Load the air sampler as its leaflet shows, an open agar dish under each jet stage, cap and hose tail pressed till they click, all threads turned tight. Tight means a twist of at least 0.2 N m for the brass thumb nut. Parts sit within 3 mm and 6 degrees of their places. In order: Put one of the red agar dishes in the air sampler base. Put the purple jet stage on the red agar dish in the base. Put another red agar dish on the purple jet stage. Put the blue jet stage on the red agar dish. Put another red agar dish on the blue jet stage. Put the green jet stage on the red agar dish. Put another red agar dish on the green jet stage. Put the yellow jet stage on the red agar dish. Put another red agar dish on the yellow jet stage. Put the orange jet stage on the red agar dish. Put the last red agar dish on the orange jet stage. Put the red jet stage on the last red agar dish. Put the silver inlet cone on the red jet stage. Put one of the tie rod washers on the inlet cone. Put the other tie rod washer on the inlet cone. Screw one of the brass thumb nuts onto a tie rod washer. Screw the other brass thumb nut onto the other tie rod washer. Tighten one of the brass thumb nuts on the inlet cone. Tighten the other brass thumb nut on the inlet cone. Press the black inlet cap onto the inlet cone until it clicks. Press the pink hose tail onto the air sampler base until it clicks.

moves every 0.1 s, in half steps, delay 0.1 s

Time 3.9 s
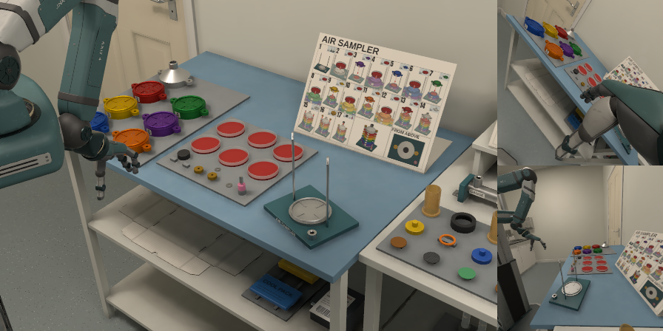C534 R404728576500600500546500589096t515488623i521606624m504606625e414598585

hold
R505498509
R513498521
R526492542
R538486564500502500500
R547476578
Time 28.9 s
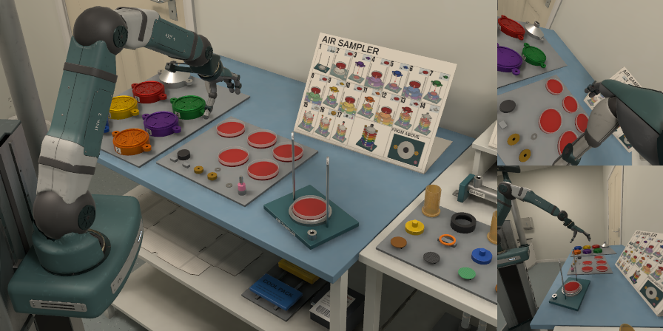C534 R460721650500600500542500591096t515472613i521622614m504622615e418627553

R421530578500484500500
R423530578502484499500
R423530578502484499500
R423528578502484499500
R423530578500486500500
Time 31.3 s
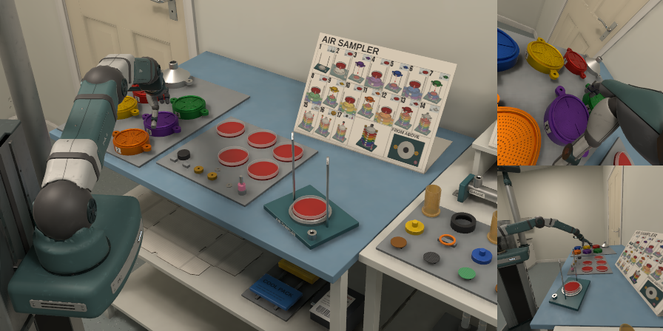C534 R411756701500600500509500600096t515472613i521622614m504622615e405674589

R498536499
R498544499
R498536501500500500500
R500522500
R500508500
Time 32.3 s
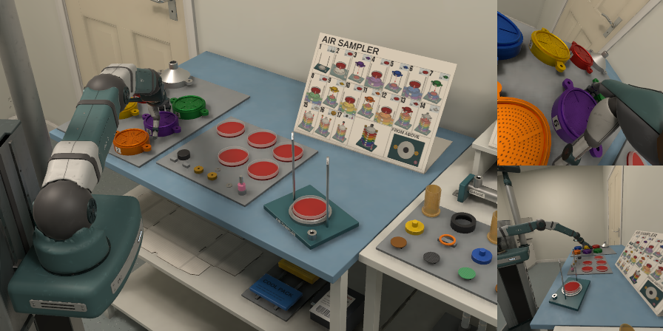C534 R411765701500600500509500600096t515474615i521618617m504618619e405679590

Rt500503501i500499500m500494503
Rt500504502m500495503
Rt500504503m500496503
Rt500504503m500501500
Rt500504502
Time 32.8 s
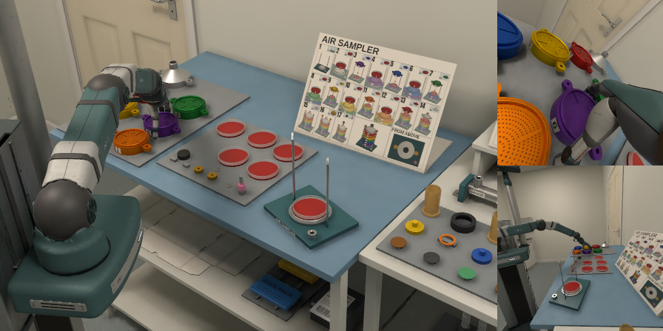C534 R411765701500600500509500600096t515478618i521617617m504612623e405679590

Rt500503502m500502498
Rt500503501
Rt500504502
Rt500505503
hold
Rt500504502
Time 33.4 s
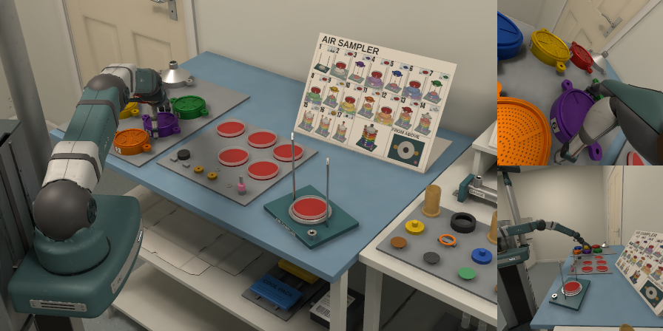C534 R411765701500600500509500600096t515485622i521617617m504614621e405679590

Rt500506502
hold
Rt500504501
Ri500498501m500499500
Rt500504501i500496501m500498500
Rt500505502i500496502m500498501
Rt500506502m500498501
Rt500506502i500497502m500498501
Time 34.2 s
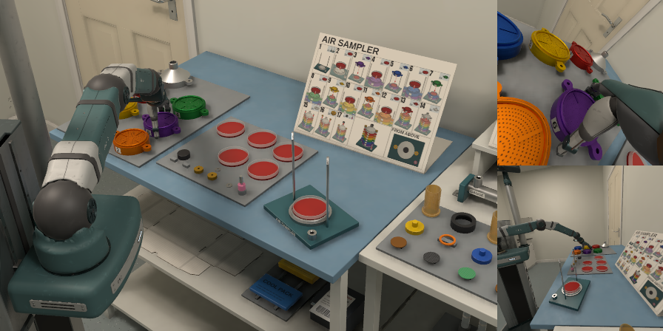C534 R411765701500600500509500600096t515493624i521614618m504613621e405679590

Rt500509502i500493503m500494502
Rt500511502
Rt500511502i499492503m500493502
Rt500512502i499492503
Rt500512503i499491504m501493502
Rt500514503m501493502
hold
Rt500518503i500490504
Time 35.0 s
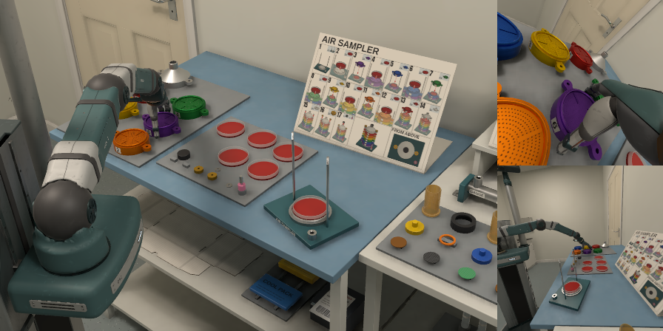C534 R411765701500600501509499600096t515493625i521614620m504612622e405679590

hold
Rt500520503i499488504m500491502
Rt500520503i499486504
hold
Rt500522503i499486505m501490502
Rt500524503i499486505
hold
Rt500526503i499484505m501489502
Rt500527503i499483505
Rt501528503i499482505m501488502
Rt501530503
hold
Rt501532502i499481505m501487502
hold
Rt501534502i498479505m501486502
R500498500t501534502m501485502
R500480500t501535501i498478506
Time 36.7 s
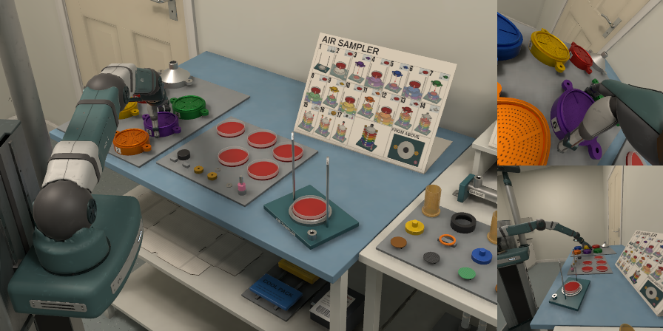C534 R411765701500600500509500600096t515496625i521613620m504612623e405679590

R500454500t501537501i499477506
R499418498
R498398492t500539500i499475506m501483502
R493392477
R489398457
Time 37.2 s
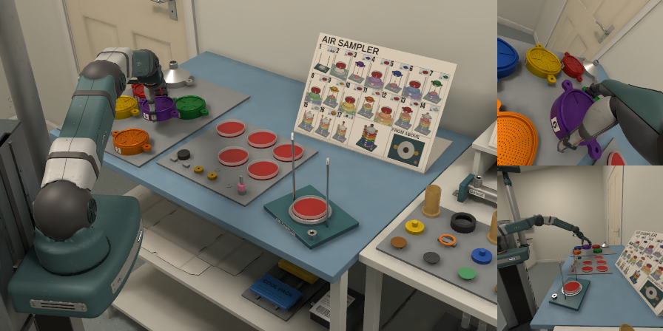C534 R411745699500600500509500600096t515497625i522613620m504612623e404665586

R482410434498498501500
R479424417
R476432409498496501500
R475434405
R475436405500496500500
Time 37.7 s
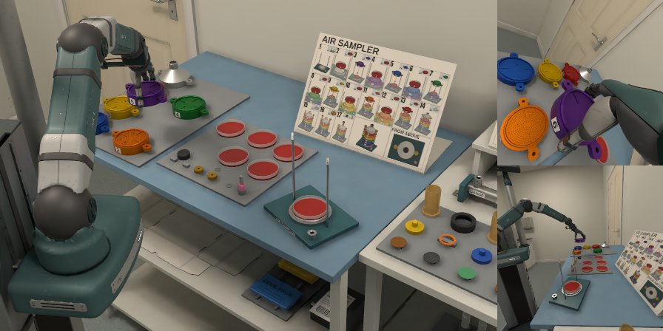C534 R405725678500600500507500600096t515497625i522613620m504612623e401637568

R476436407
R477438411498496501500
R477442417
R481454432
R487468452498498501500
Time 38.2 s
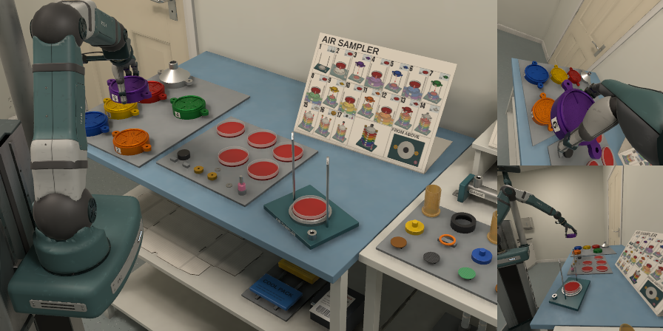C534 R400710656500600501505499600096t515497625i522613620m504612623e399621547

R492484475
hold
hold
hold
hold
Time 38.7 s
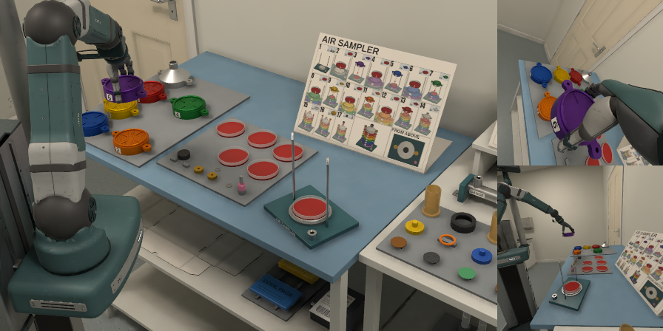C534 R399708653500600500504500600096t515497625i522613620m504612623e398619544

B506500496
B516500489
B528500481
B538499473
R504498499 B548498466
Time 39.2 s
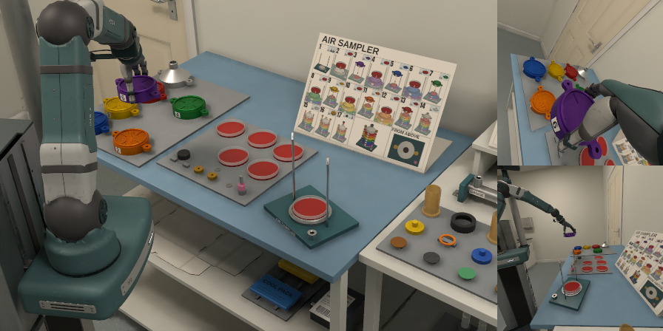C534 R415708651500600500509500600096t515497625i522613620m504612623e410619542

B556498461
B562498459
Rt501539500i497475506m502484502 B566497456
R499498498 B569497453
B569497454
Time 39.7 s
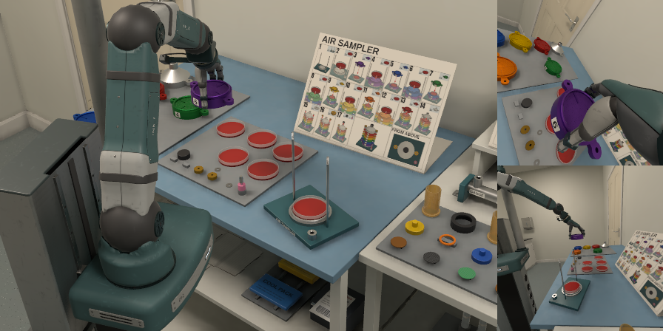C534 R469708637500600500525500597096t515497625i521613620m504612623e446619530

B568497455
B564497457
B557498462
B550498467
B541499473
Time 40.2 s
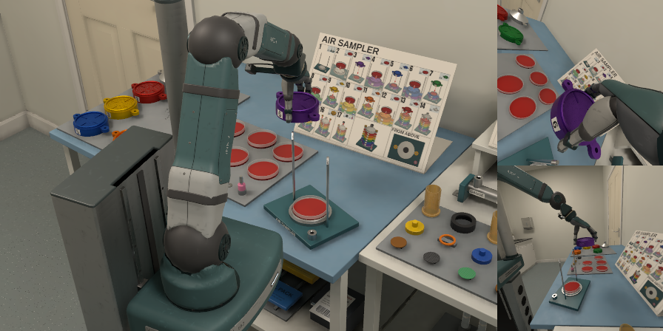C534 R519708615500600500539500592096t515497625i521613619m504612623e480619513

R498498501 B531499480
B519499487
R494498502 B508499494
hold
hold
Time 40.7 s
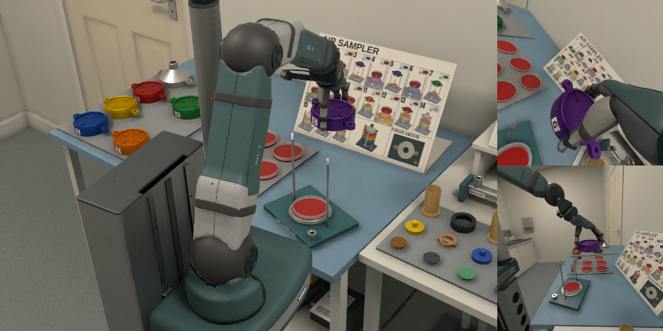C534 R531708608500600500542500591096t515497625i521613619m504612623e489619507

hold
hold
hold
hold
R491498484 B500500500
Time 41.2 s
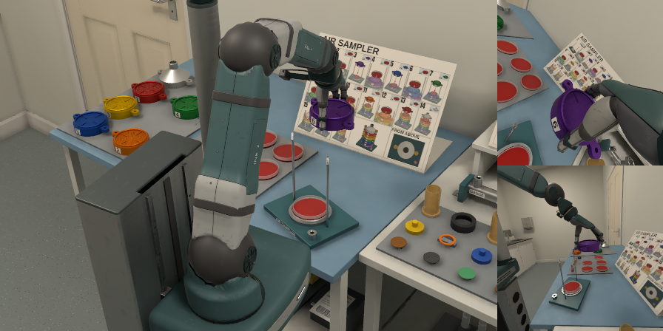C534 R531708608500600500543500591096t515497625i521613619m504612623e489619507

R479498467
R465498448500498500500
R455500434500496500500
R453500429500496500500
R454498432500496500500
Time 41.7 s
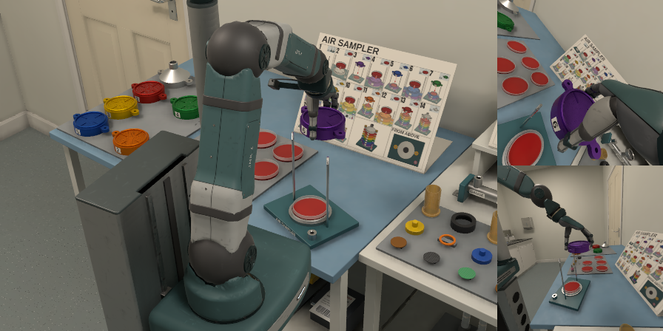C534 R523708594500600501541499591096t515497625i521613619m504612623e483614495

R463498447
R474500464498498501500
R488500483
hold
hold
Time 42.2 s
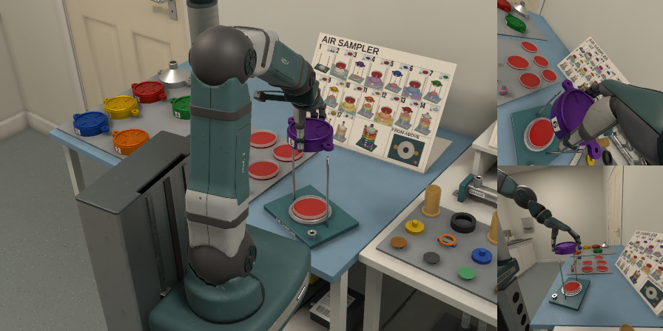C534 R517708586500600500539500592096t515497625i521613619m504612623e479612487

hold
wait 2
R498510499
R498520499499498498500
R498522499t500539500i499475506
R499520498
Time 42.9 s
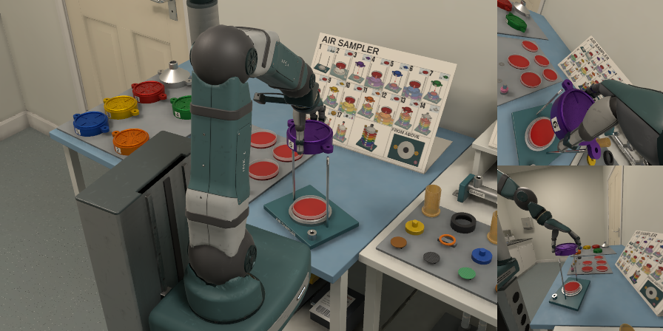C534 R517711586500600500538500592096t515497625i521613619m504612623e480612489

R499516498
R500514500
R500514500
R500514500
R500514500
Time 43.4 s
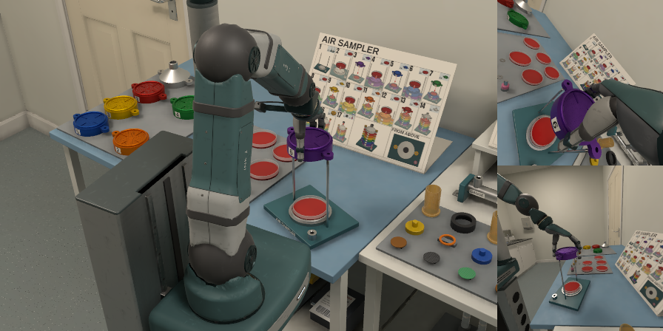C534 R517716586500600500538500592096t515497625i522613620m504612622e481613491

R500514500
hold
hold
hold
R499510498
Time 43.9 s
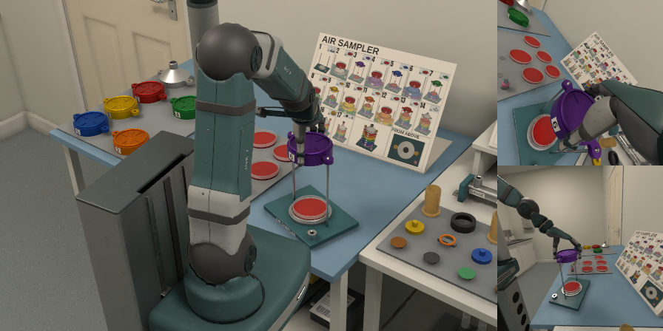C534 R517718586501600500538500592096t515497625i522613620m504612622e481613492

R500522500
R500532500
R498536501
R498540501
R498540501
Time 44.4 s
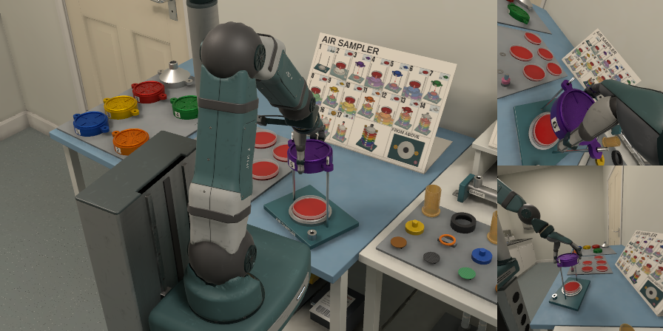C534 R517725586500600500538500592096t515497625i522613620m504612622e483615498

R500540500
R500540500
R498540501502500499500
R498540501
R498538501
